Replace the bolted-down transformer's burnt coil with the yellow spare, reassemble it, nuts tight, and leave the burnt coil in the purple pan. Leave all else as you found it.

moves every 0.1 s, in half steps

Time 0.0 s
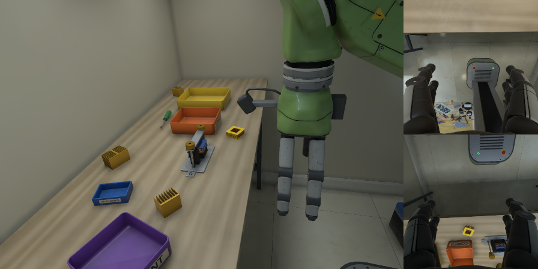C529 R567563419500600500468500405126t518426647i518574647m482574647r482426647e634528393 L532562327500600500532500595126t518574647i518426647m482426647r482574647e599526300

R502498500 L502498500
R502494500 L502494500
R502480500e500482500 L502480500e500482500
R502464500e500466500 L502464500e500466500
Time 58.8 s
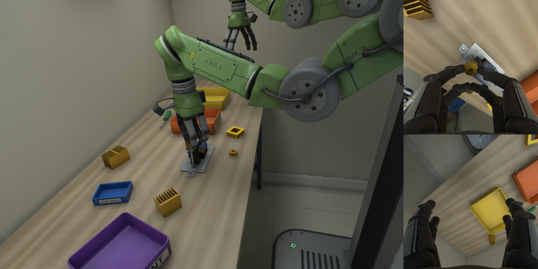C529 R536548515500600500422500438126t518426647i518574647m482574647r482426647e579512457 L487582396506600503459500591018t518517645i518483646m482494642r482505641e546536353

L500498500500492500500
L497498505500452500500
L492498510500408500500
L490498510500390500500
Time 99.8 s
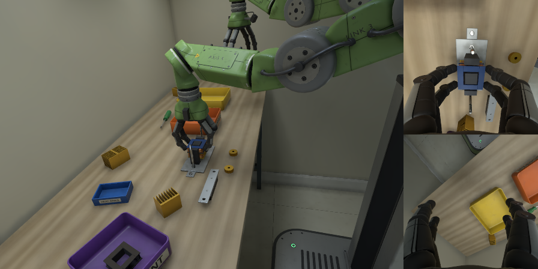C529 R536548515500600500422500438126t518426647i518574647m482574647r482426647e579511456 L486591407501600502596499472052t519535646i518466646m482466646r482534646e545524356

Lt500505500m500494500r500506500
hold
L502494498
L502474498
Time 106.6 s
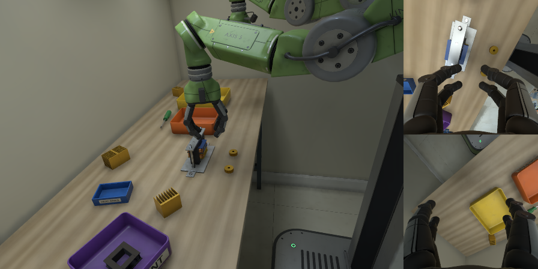C529 R536548515500600499422500438126t518426647i518574647m482574647r482426647e579510456 L498577396501600498600499506034t519526646i518475646m482475646r482525646e556518347

L567538433492440500500t500499500i500503500m500503500r500498500e558516451
L551544448494454499500t500502501i500497501m500497501r500503501
L534540465496470499500m500492502
L519528480496484501500i500495501
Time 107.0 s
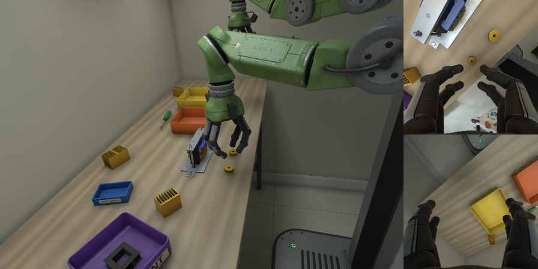C529 R536548515500600500422500438126t518426647i518574647m482574647r482426647e579510456 L509585385503600494591500541031t519524646i518477646m482477646r482523646e566521339

L509510492498494500500
hold
L502500498
hold
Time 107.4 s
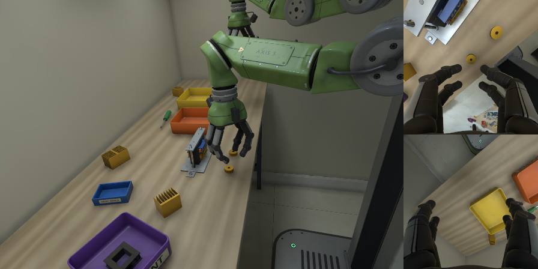C529 R536548515500600500422500438126t518426647i518574647m482574647r482426647e579510456 L510587384503600493590500543033t519525646i518475646m482475647r482524646e567521338

L502510498
L503532495
L503548495
L502550498
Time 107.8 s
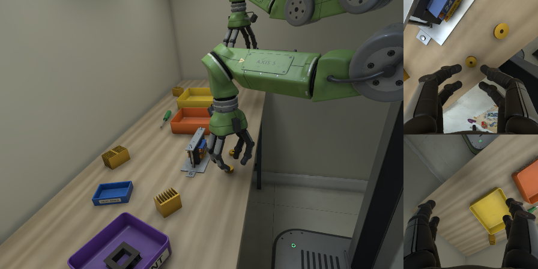C529 R536548515500600500422500438126t518426647i518574647m482574647r482426647e579510456 L510594383503600493590500543033t519525646i518475646m482475647r482524646e567523338

L502544498t500495500i500505500m500506500r500496500
L502532498t500489500i500511500m500511500r500490500
L502520498t500489500i500511500m500511500r500489500
Lt500496499i500507498m500507498r500494499
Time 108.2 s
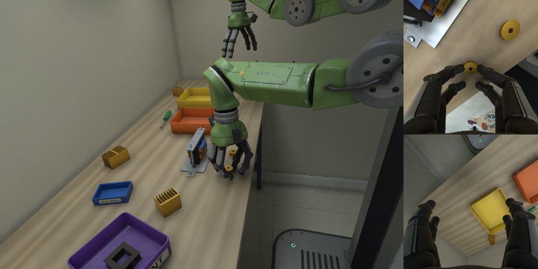C529 R536548515500600500422500438126t518426647i518574647m482574647r482426647e579510456 L510600383503600493590500543020t519517647i518481647m482485647r482516646e566526338

Lt500492496i500514494m500512494r500488495
Lt500486493i500523489m500519490r500482491
Lt500485493r500483492
Lt500482493i500525489m500513494r500487494
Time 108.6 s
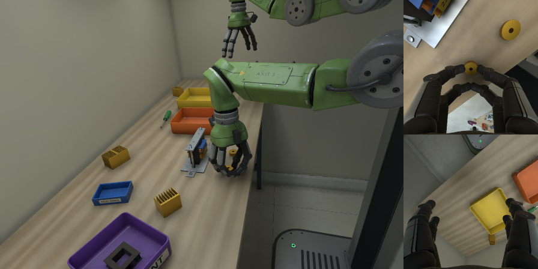C529 R536548515500600500422500438126t518426647i518574647m482574647r482426647e579510456 L510601383503600493590500543018t519517646i518483646m482495641r482506642e567526338

L502496500t500483493i500524490m500511495
L502480500
L500458500500498500500
L490432502500490500500
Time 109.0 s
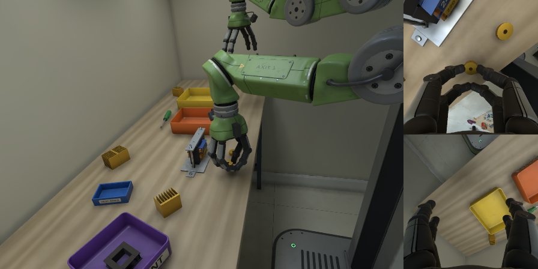C529 R536548515500600500422500438126t518426647i518574647m482574647r482426647e579510456 L510596383503600493590500543018t519517646i518483646m482495642r482506642e567524338

L477414508502478500500
L456414516502460500500e465474529
L439426524500444500500e447484541
L428452528498430500500e435486547
